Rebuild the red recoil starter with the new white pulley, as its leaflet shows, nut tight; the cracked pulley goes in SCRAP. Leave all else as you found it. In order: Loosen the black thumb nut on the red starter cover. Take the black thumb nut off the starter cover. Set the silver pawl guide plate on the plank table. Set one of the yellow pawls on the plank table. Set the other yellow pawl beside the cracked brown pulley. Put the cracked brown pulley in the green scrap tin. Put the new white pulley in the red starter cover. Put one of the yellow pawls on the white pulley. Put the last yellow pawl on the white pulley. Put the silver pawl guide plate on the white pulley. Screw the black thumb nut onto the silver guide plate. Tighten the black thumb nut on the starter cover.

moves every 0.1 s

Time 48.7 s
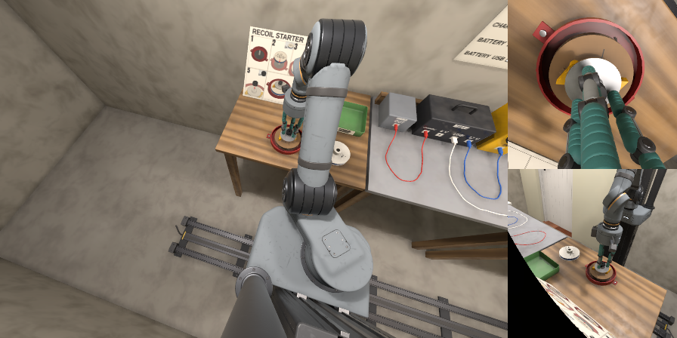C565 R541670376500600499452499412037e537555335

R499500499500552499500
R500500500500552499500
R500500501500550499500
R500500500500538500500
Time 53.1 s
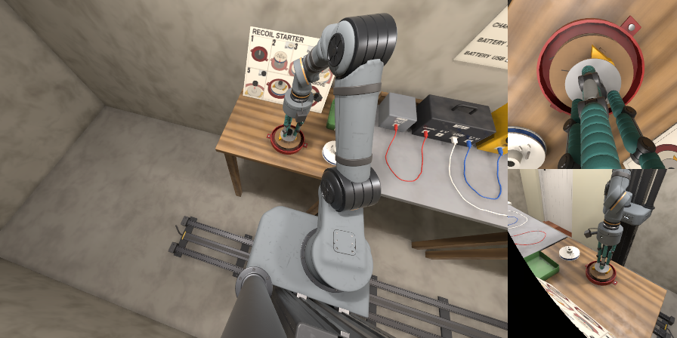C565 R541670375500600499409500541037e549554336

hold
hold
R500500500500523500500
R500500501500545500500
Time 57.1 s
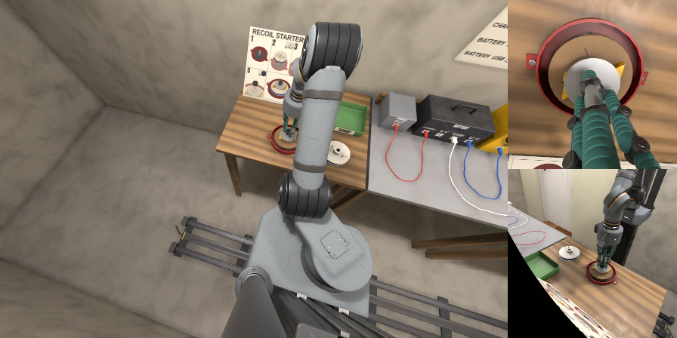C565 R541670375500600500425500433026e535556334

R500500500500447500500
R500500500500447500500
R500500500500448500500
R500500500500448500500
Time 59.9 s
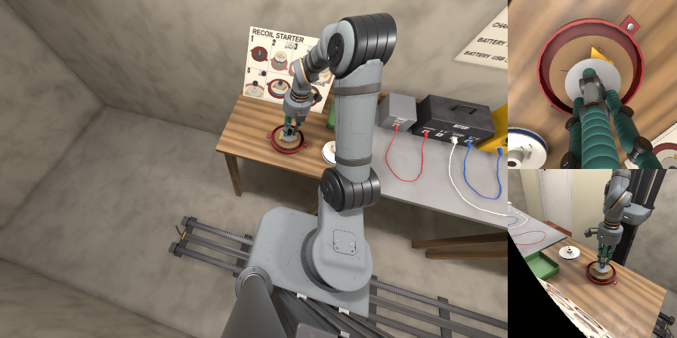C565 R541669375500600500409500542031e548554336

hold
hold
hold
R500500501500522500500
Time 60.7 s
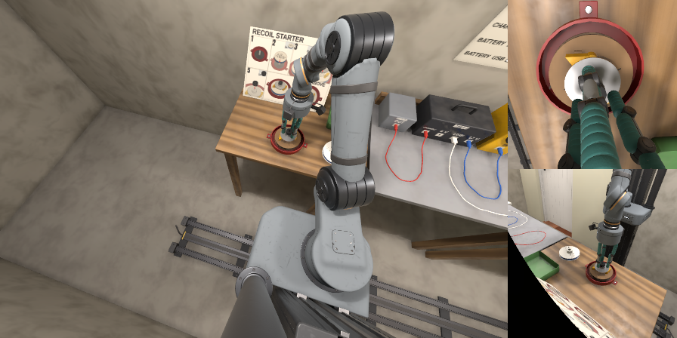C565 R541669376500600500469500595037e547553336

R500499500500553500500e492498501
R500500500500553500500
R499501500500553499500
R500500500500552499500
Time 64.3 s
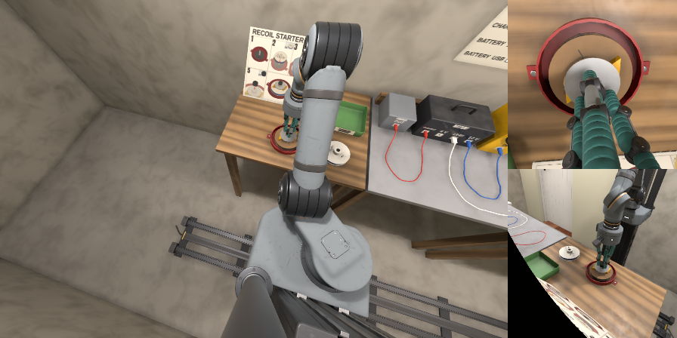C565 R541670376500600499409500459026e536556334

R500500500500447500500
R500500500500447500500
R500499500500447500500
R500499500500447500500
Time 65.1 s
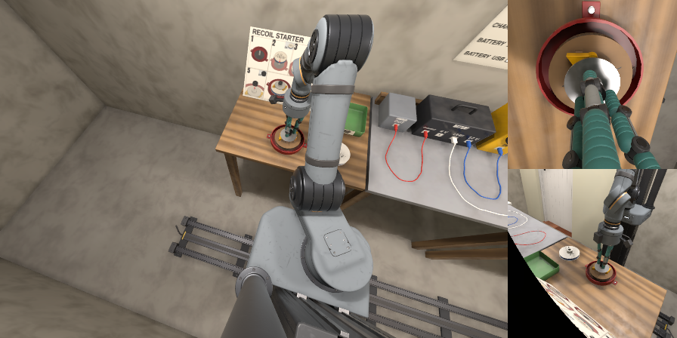C565 R541670375500600500553500415026e539554335

R500499500499447500500
R500499500499447500500
R500499500500447500500
R500499500500447500500
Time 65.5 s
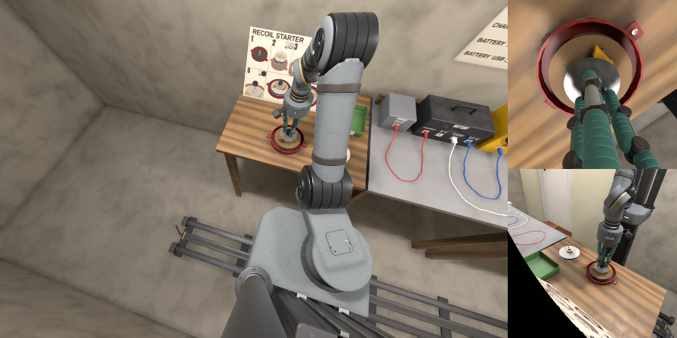C565 R541670376500600500598500480026e541553336

R500499500499447500500
R500499500499448500500
R500499500500448500500
R500499500500447500500
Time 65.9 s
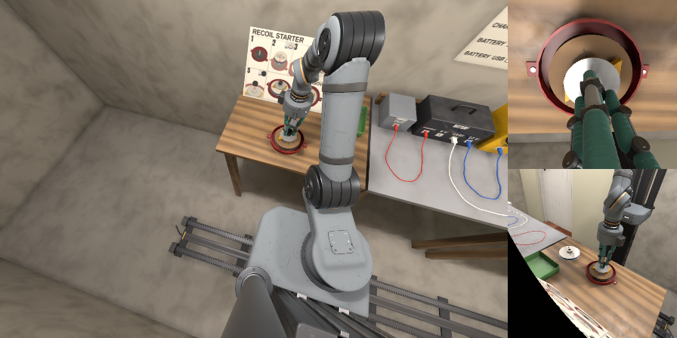C565 R541670376500600500583500556026e543553336

R500499500499447500500
R500499500500447500500
R500499500500447500500
R500499500500447500500
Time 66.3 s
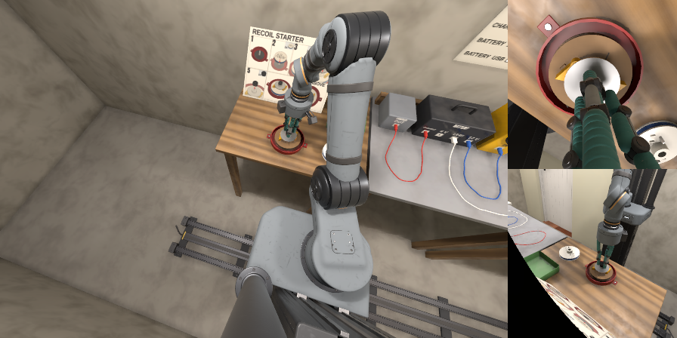C565 R541670376500600500517500599026e546553336

R500499500500447500500e500500499
R500499500500447499500
R500499500500448499500
R500499500500448500500
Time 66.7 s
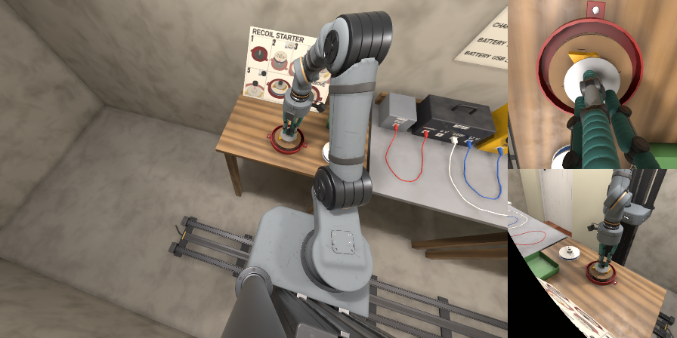C565 R541669376500600500441500581026e546553336

R500499499500449500500
R500499499500461500500
R500499499500476500511
R500499499500489500500
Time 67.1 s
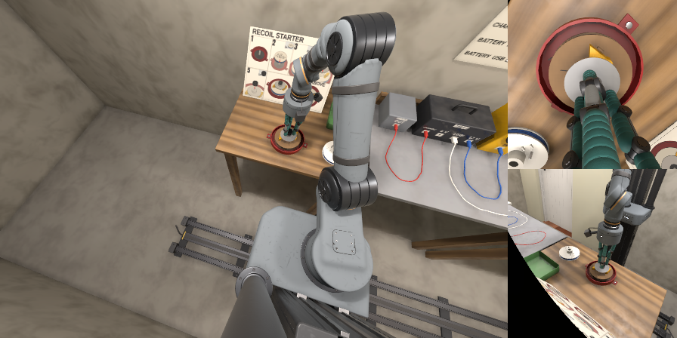C565 R541669375500600500409500542029e548553336

hold
R500500500500500500500
hold
hold
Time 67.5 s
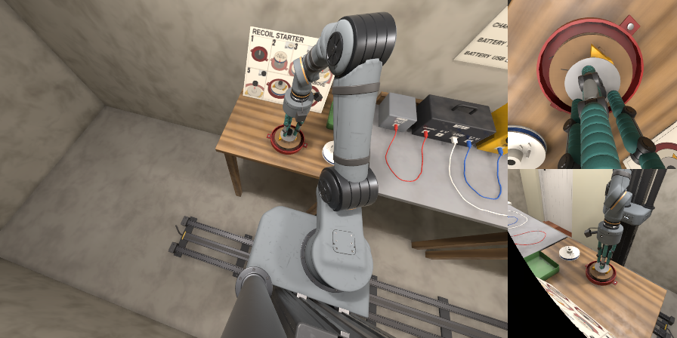C565 R541669376500600500409500541037e548553336

hold
R500500500500521500500
R500500500500542500500
R499500500500550500500
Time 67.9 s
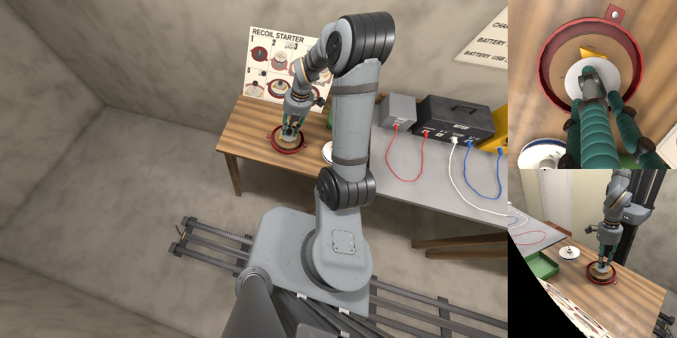C565 R541669375500600500433500574037e547553336

R499500500500550500500
R500500500500550500500
R501500500500550500500
R500500500500550500500
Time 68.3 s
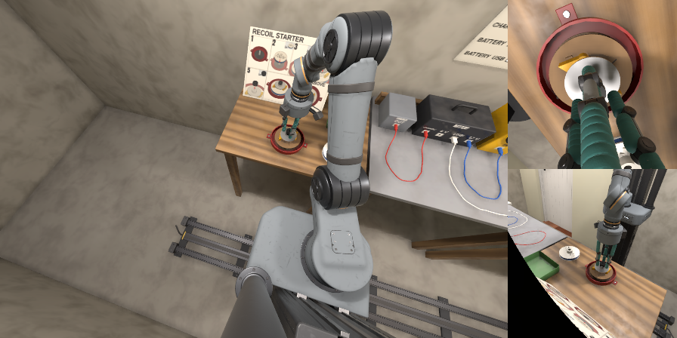C565 R541669376500600500493500600037e546553336

R500500500500550499500
R500500500500550499500
R500500501500550500500
R500500500500550500500
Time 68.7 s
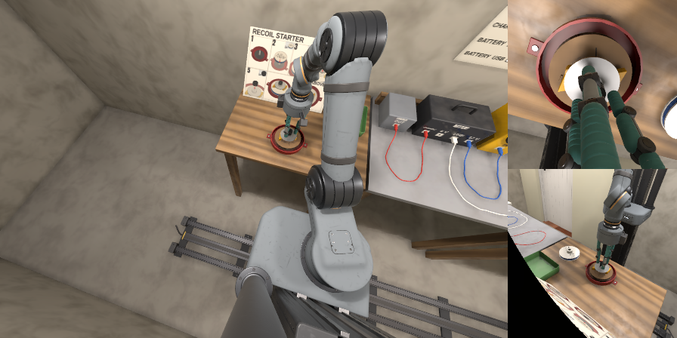C565 R541669376500600500564500577037e544553336

R500500500500550500500
R500500500500550500500
R500500500500550500500
R500500500500550500500
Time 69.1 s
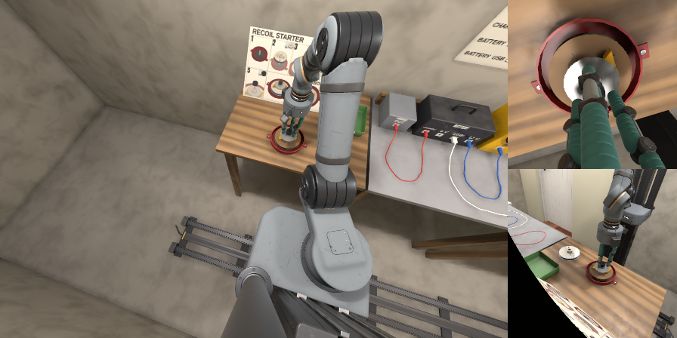C565 R541669376500600499599500511037e543553336

R500500500500550499500
R500500500500549499500
R500500500501549500500
R500500500501550500500
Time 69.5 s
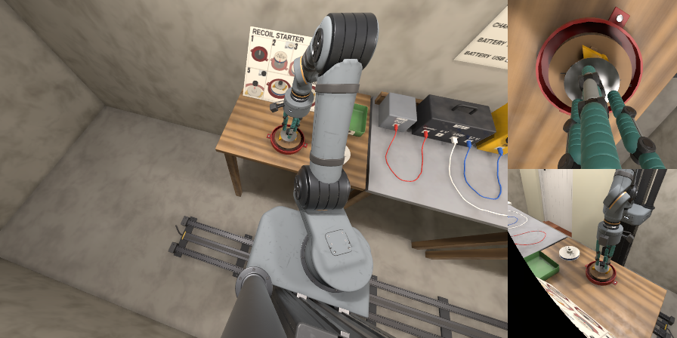C565 R541669375500600500580500440037e541553335

R500500500500550500500
R500500501500550500500
R500500501500550499500
R500500500500550499500
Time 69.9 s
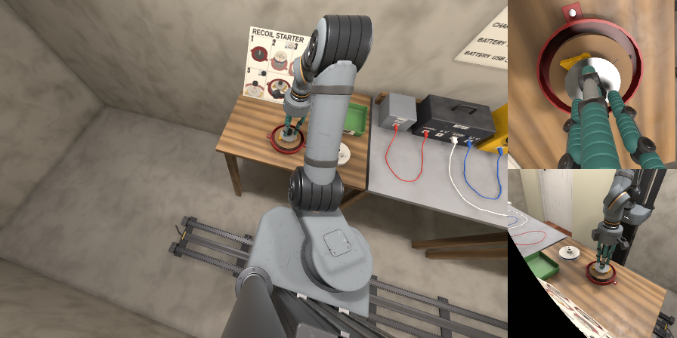C565 R541669376500600499507499400037e539554335

R500500500500548500500
R500500500500536500500
R500500500500523500463
R499500500500511499500
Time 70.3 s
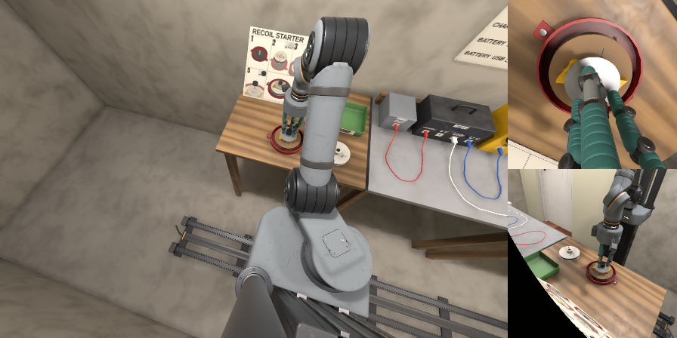C565 R541669376500600499460499408034e538554335

R500500500
R500500500500500500500
R500500500
hold
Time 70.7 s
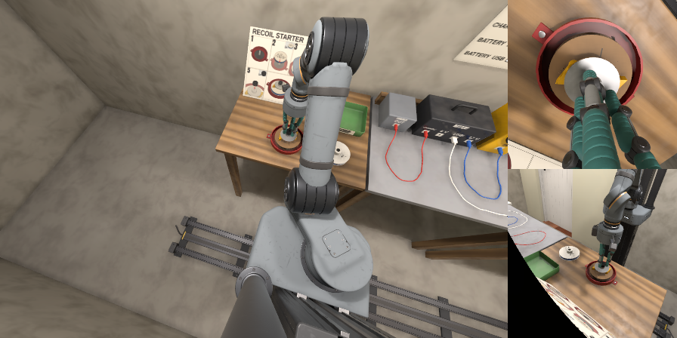C565 R541669376500600499459500409026e537554335

hold
R500500500500477500500
R500500500500454500500
R500500500500446500500
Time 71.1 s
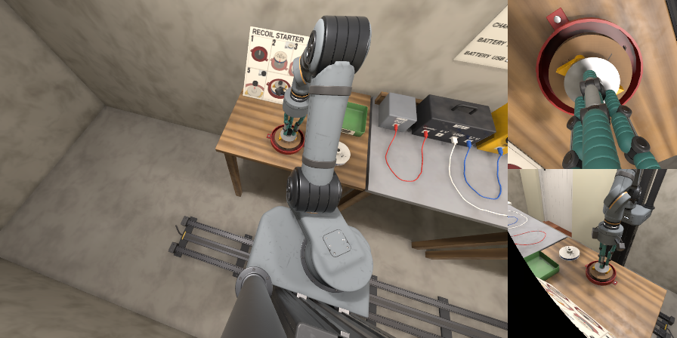C565 R541669376500600500502500400026e538554335

R500500500500446500500e501499500
R500500500500446500500
R500500500500446500500
R500500500500446500500
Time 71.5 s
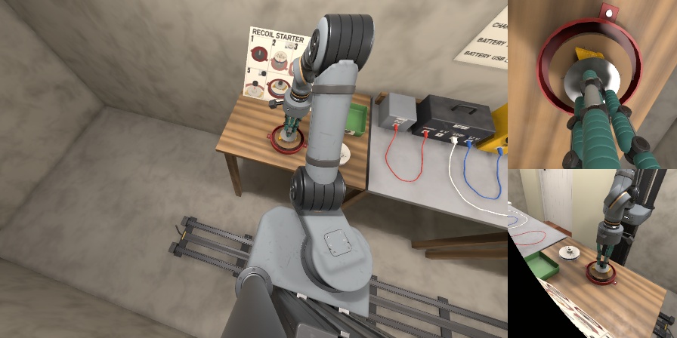C565 R541669376500600500575500434026e539553335

R500500500500445500500
R500500500499445500500
R500499500499446500500
R500499500500446500500
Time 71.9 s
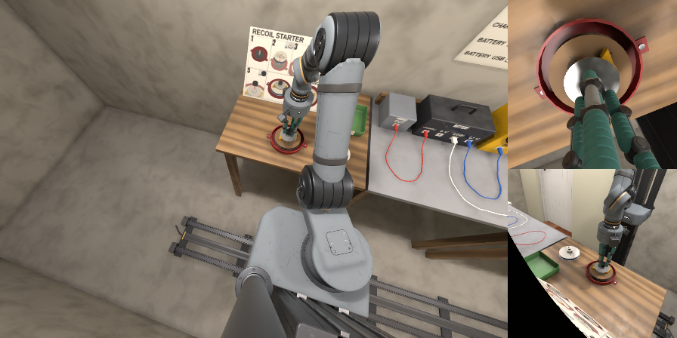C565 R541669376500600500600500500026e542553336

R500499500500446500500
R500499500499446500500
R500499500500446500500
R500499500500446500500
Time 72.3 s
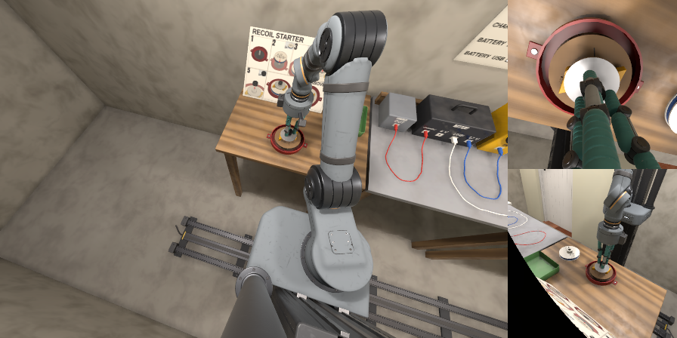C565 R541669376500600500560500580026e544553336

R500499500499445500500
R500499500500445500500
R500499500500446500500
R500499500500446500500
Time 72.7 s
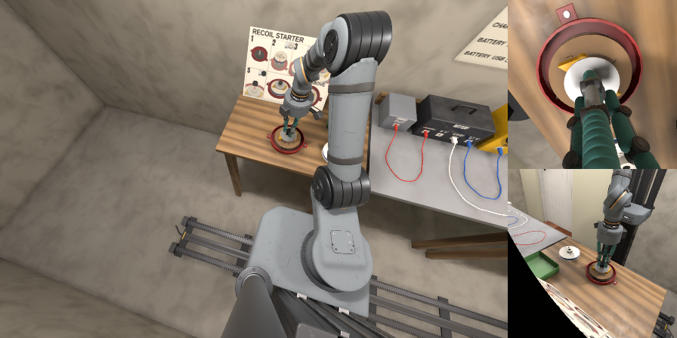C565 R541669376500600500482500598026e546553336

R500499499500446500500
R500499499500446500500
R500499499500448500500
R500499500500461500500
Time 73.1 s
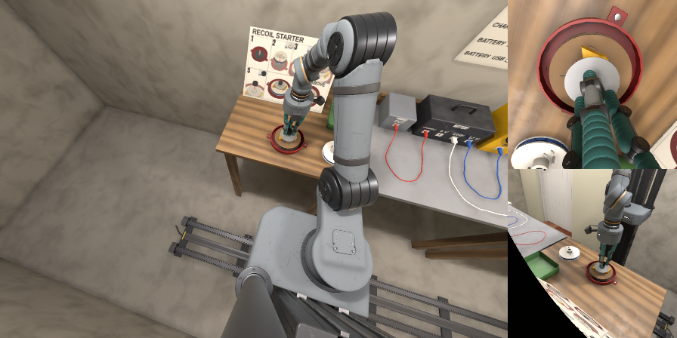C565 R541669376500600500418500557026e548553336

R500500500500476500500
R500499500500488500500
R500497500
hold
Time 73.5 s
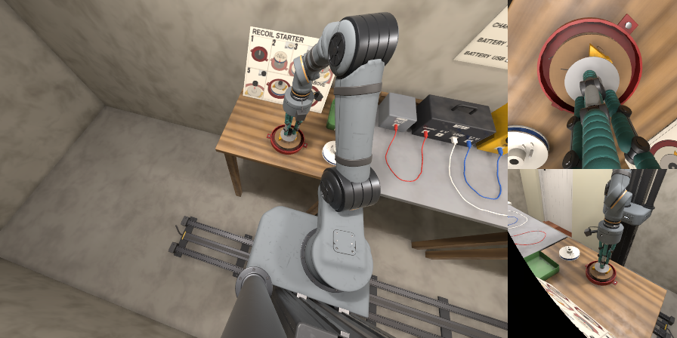C565 R541668376500600499410500543026e549553335

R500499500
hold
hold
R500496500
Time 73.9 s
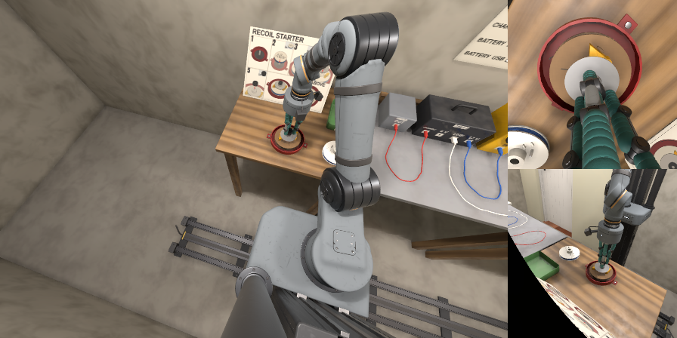C565 R541668376500600499410500543026e549553335

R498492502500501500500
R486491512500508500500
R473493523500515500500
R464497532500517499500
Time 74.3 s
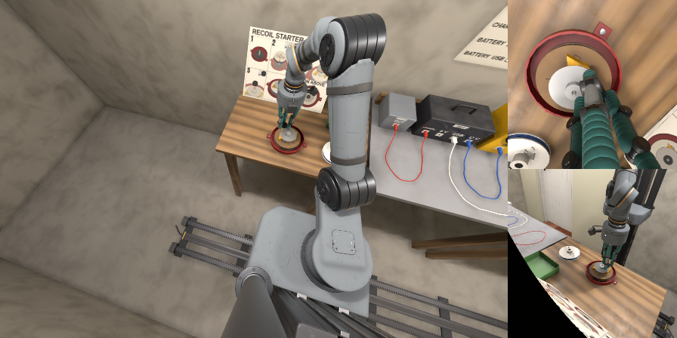C565 R533664383500600499418501557028e545554337

R461502535500518499500
R464514532501518500500
R470528527502518500500
R481539518502518501500
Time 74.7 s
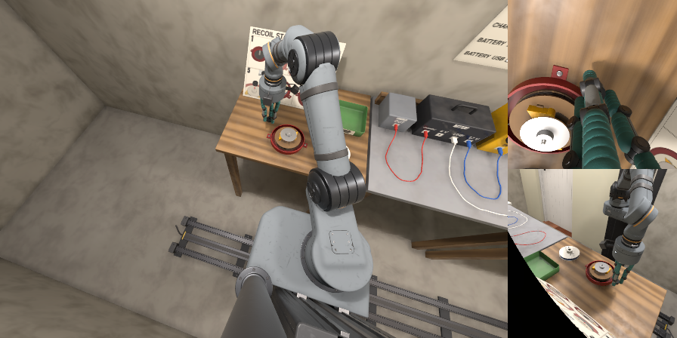C565 R518672395501600498436502577026e533567347

R491543509502517501500
R498533503502511501500
R500520501
R500510500
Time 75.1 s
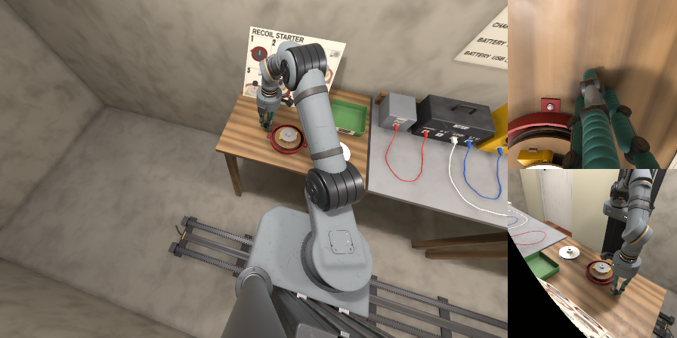C565 R517685397500600500447500585026e530576352

R500505500500500500511
hold
hold
R501500500
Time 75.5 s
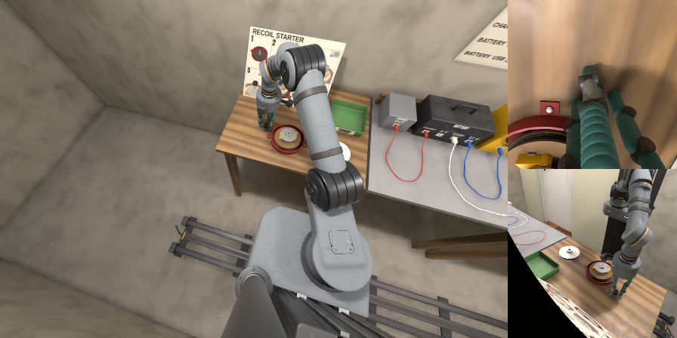C565 R517686397500600500447500585037e530577352

hold
hold
hold
R500491500
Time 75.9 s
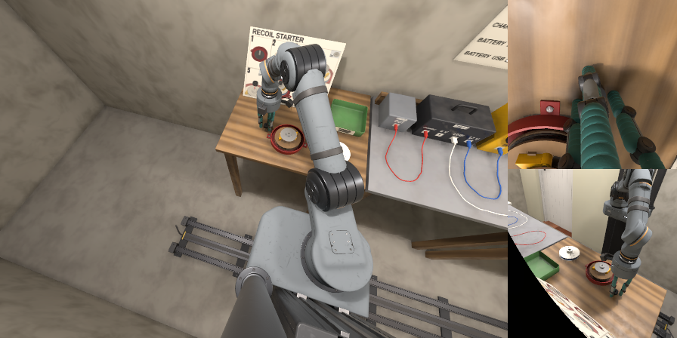C565 R517685397500600499447501585037e530577352

R500481500500501500503
R501471499500508500500
R504466496500515500500
R510463491500518500500
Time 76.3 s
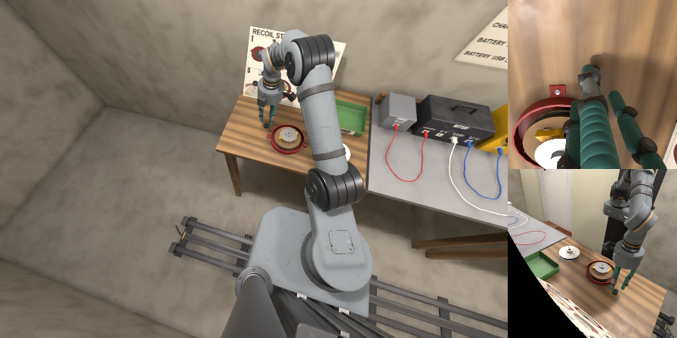C565 R518672395500600500460500592040e532569348

R517465485499518500500
R526477478499518500500
R532490472499518500500e516475481
R534497469499518500500
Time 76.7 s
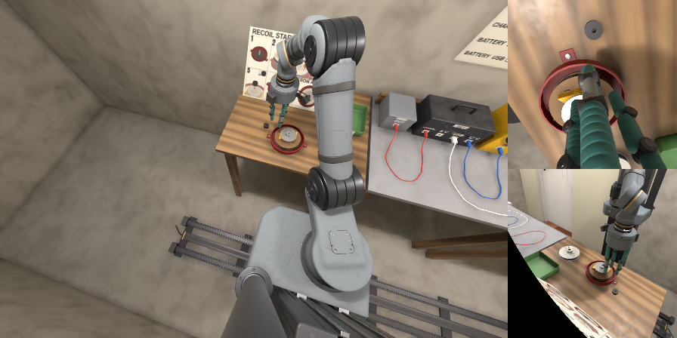C565 R530663385499600500487500599040e538557339

R532500470499518499500
R527505476499518499500
R520508483499517500500
R509506491499511500500
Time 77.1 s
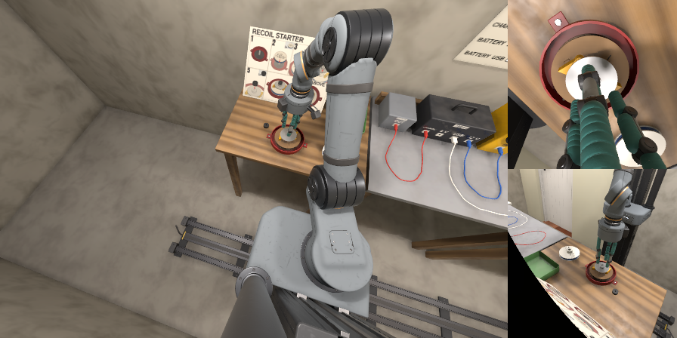C565 R540666376500600500513500599040e545551334

hold
R500501499
hold
R500501500
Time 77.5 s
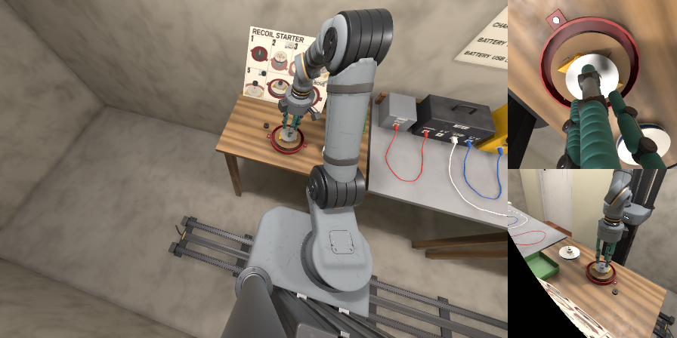C565 R541666375500600500514500599040e545551334

R500506501
R500512501
R501514500
R501513500
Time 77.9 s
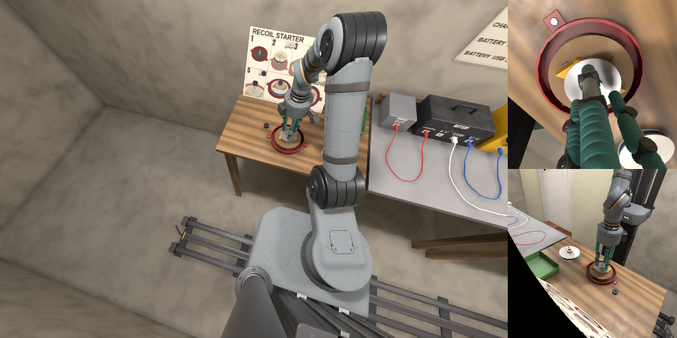C565 R541671375500600499514501599040e545553337

R500508500
R500504500500500499460
hold
R500500500500499500500
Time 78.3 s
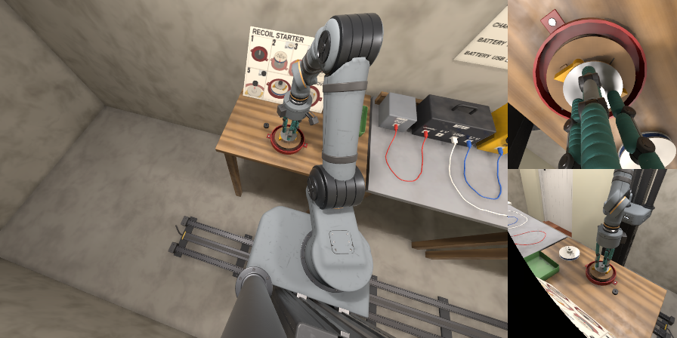C565 R541673376501600499514501599036e544555338

R500500500
hold
hold
hold
